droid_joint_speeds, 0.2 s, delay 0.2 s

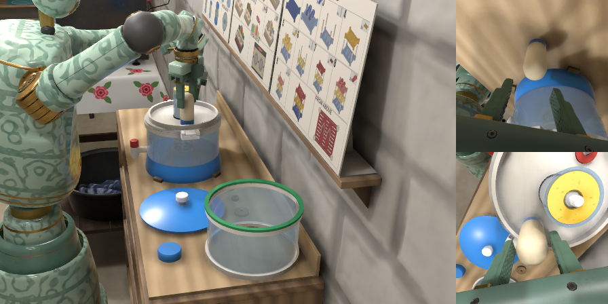R joints 141 24 -117 103 151 -90 135, 470 -93 251, -1 0 -100, 68 74 0, 49. L joints 91 40 -75 94 140 -115 -38, 503 160 140, -22 -27 -94, 76 -65 0, 53. Torso joints 241. Base. Camera 222 -1633 848, 21 87 -44, 97 -23 2

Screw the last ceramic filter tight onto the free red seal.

[-0.35, 0.10, 0.46, 0.00, -0.09, -0.45, -1.54, 0.56, 0.00, 0.00, 0.00, 0.00, 0.00, 0.00, 0.00, 0.52, 0.000, 0.000, 0.000, 0.00]
